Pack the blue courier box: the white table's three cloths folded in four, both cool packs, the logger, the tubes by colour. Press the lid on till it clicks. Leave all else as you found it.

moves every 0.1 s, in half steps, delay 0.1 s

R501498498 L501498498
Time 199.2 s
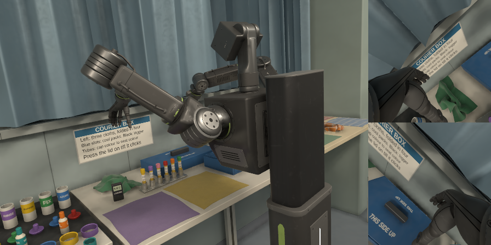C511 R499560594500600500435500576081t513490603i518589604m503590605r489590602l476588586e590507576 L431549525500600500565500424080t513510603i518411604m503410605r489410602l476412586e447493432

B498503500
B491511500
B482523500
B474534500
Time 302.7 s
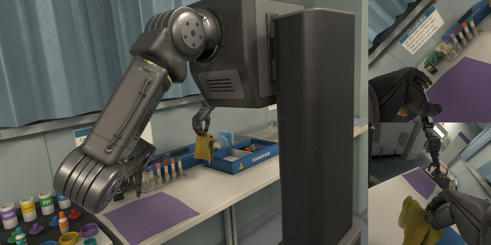C511 R515569536501600499422500437001t513536602i519549605m504550604r490546602l477547592e598509526 L448594460492599511556514418045t512489605i518432605m503431605r490431602l476430592e454543361

R538490543
R541490544e515484500
R541490544
R541492544
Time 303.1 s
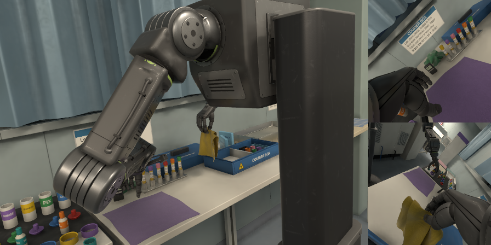C511 R520568543500600500422500438001t513536602i519549605m504550604r490546602l477547592e600507525 L448594460492599511556514418045t512489605i518432605m503431605r490431602l476430592e454543361

R541494544502502499500
R541494544
R543496543
R543496543
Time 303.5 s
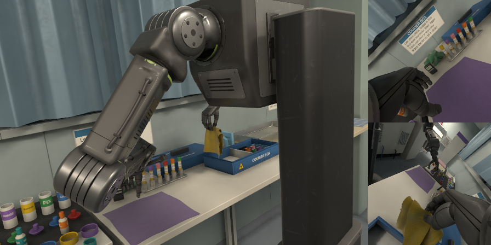C511 R527567550500600500421500438001t513536602i519549605m504550604r490546602l477547592e602506525 L448594460492599511556514418045t512489605i518432605m503431605r490431602l476430592e454543361

R544498541
R542498542
R544498541
R544500541
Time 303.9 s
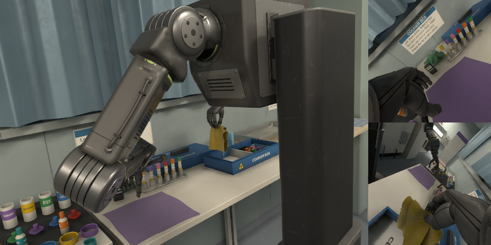C511 R533567557500600500421500439001t513536602i519549605m504550604r490546602l477547592e603506525 L448594460492599511556514418045t512489605i518432605m503431605r490431602l476430592e454543361

R546500540
R549504544
R549506546e487494506
R551510545e484490509
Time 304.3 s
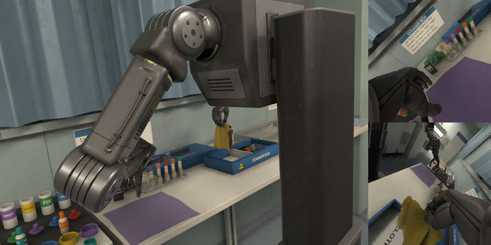C511 R540568564500600500421500439001t513536602i519549605m504550604r490546602l477547592e602506525 L448594460492599511556514418045t512489605i518432605m503431605r490431602l476430592e454543361

R549512546e478488511
R548514542e474492512
R543516539e470496511
R537520531e467500510
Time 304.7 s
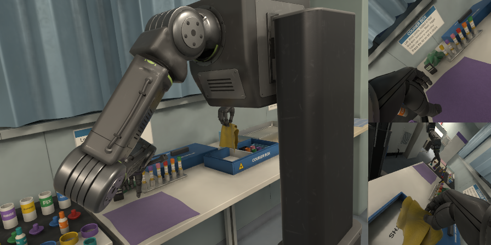C511 R548570571500600500421500439001t513536602i519549605m504550604r490546602l477547592e599504527 L448594460492599511556514418045t512489605i518432605m503431605r490431602l476430592e454543361

R530522524e467504510
R524530518e464510507
R519538513e458516507
R513550509e447522506
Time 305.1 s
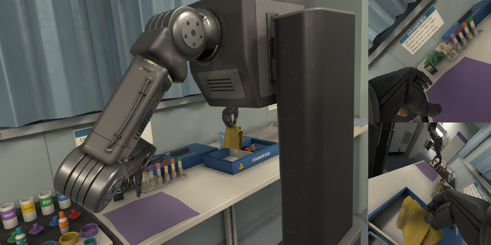C511 R553574576500600500421500439001t513536602i519549605m504550604r490546602l477547592e594505528 L448594460492599511556514418045t512489605i518432605m503431605r490431602l476430592e454543361

R509560503e437526505
R506564498e430530503
R501562496e421532501
R494556494503500497500e434530495
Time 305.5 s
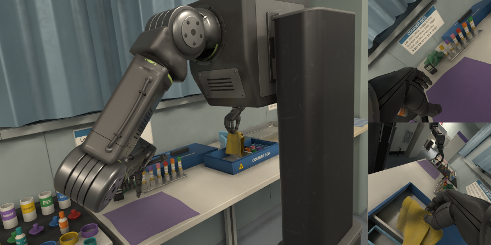C511 R554584576500600500421500439001t513536602i519549605m504550604r490546602l477547592e584509528 L448594460492599511556514418045t512489605i518432605m503431605r490431602l476430592e454543361

R485550492506500494500e456524494
R479546486508500493500e486518496
R475546478508500491500
R471544473506500492500
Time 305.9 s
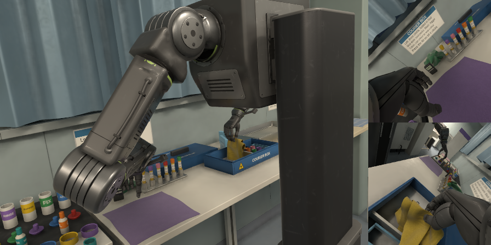C511 R552592575503600502421503439001t513536602i519549605m504550604r490546602l477547592e579513528 L448594460492599511556514418045t512489605i518432605m503431605r490431602l476430592e454543361

R466542471506500494500
R463542469506500494500
R463540467508500491500e507512496
R463540467508500491500r500499500e504516493
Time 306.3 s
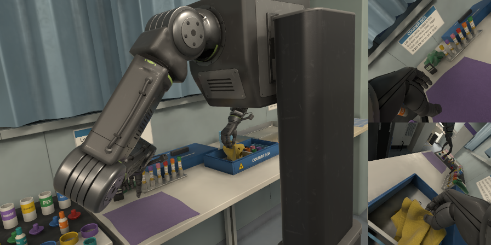C511 R547599572507600505421509439001t513536602i519549605m504550604r490546602l477547592e580514527 L448594460492599511556514418045t512489605i518432605m503431605r490431602l476430592e454543361

R463538467508500491500
R463540469508500493500
R463538469506500494500
R463538469506500494500
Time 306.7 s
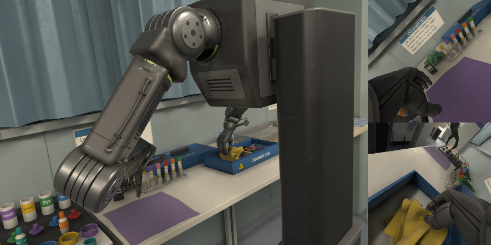C511 R542606567511599509422515439001t513536602i519549605m504550604r490546602l477547592e579516526 L448594460492599511556514418045t512489605i518432605m503431605r490431602l476430592e454543361

R466536471506500492500
R472528475506500494500
R479520479505500494500
R487512485
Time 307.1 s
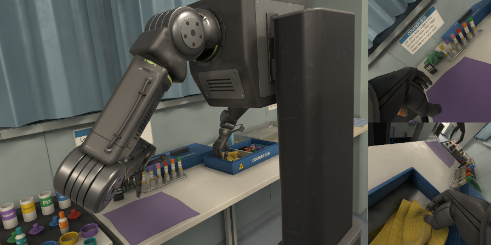C511 R537611563515598512423520440001t513536602i519549605m504550604r490546602l477547592e577518525 L448594460492599511556514418045t512489605i518432605m503431605r490431602l476430592e454543361

hold
hold
hold
hold
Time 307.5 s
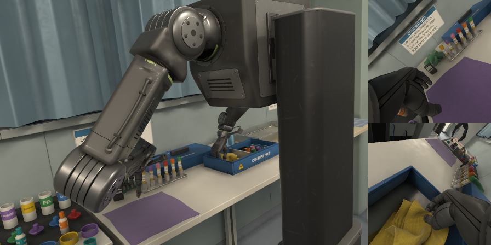C511 R535613562516598513423520440001t513536602i519549605m504550604r490546602l477547592e576518525 L448594460492599511556514418045t512489605i518432605m503431605r490431602l476430592e454543361

hold
R502500499
R504498501m500497499
R505498503t501509497i499493498m500498500r500501500l500501500
R507498504500500500500t500498500i499499499m499501500r500505500l500505500
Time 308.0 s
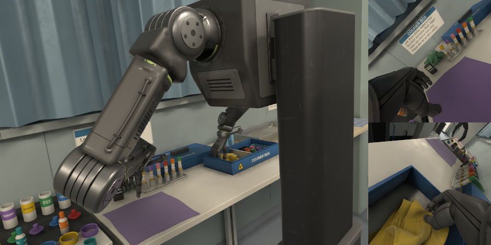C511 R536612562516598513423521440001t513536603i518549605m504550604r490546602l477547592e576519525 L448594460492599511556514418045t512489605i518432605m503431605r490431602l476430592e454543361

R510498505499500502500t500490502i499504500m499504501r500508500l499508500
R510498505i499503501m500502501r500505500l500505500
R510496505497500505500t500488502i500507501m500505501r500506500l500506500
R509492503497500505500t500495500i500503500m500502500r500503500l500503500
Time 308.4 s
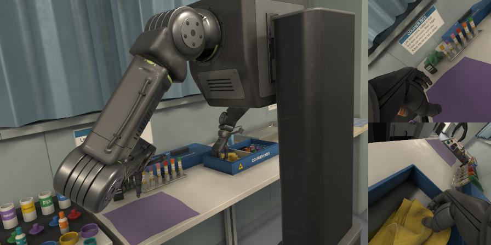C511 R537612563515598512423519440015t513526605i517553606m503553605r490553602l477555592e576519524 L448594460492599511556514418045t512489605i518432605m503431605r490431602l476430592e454543361

R509482503496500507500t500494500i500505500m500505500r500505500l500505500
R511470503492500509500t500499500i500501500m500501500r500502500l500502500
R511460503491500511500t500497500i500503500m500503500r500503500l500503500
R511456501491500511500
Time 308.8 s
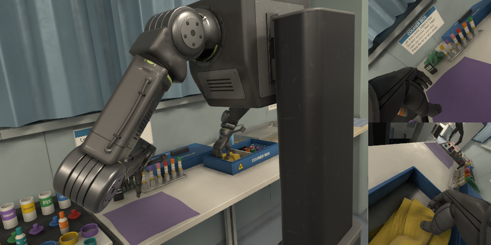C511 R538609564511599509422514439023t513522605i517557605m503557605r490558602l477559592e578518525 L448594460492599511556514418045t512489605i518432605m503431605r490431602l476430592e454543361

R513454500491500511500
R510454499491500511500
R512454498491500511500
R510456499493500511500e523476508
